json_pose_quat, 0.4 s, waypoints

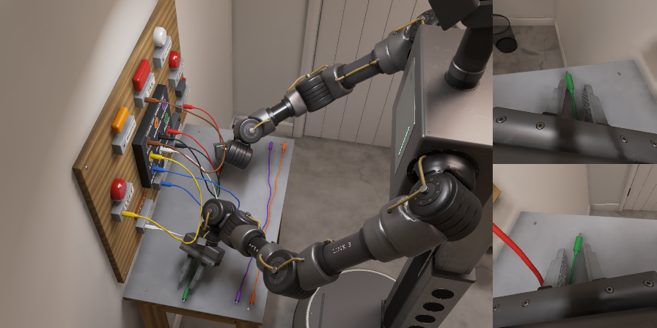R 595 -242 898, 29 -71 -64, -93 -38 -1, 26. L 596 261 898, 28 71 -65, 93 -36 0, 26. Base. Camera 329 861 2198, 11 -62 -78, -98 -20 1
{"right": {"position": [0.595, -0.242, 0.898], "rotation": [0.232, 0.751, -0.507, 0.352], "gripper": 0.026}, "left": {"position": [0.596, 0.261, 0.898], "rotation": [0.237, -0.750, -0.511, -0.347], "gripper": 0.026}, "base": [0.000, 0.000, 0.000]}

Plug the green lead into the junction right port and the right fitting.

{"right": {"position": [0.601, -0.260, 0.887], "rotation": [0.233, 0.755, -0.503, 0.351]}, "left": {"position": [0.597, 0.275, 0.887], "rotation": [0.241, -0.749, -0.509, -0.349]}}
